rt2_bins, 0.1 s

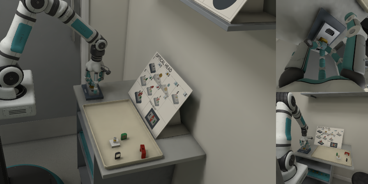R 488 140 922, -10 7 -99, -92 38 11, 12, tips 0 -13 146, 89 -29 145, 9 13 146, -7 11 146, -89 -29 145. Base. Camera 163 -1301 1808, 33 78 -53, 94 -33 10

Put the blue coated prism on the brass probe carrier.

0 128 128 127 127 131 126 255 128 128 128 128 128 128 128 128 128 128 128 128 128 128 128 128 128 128
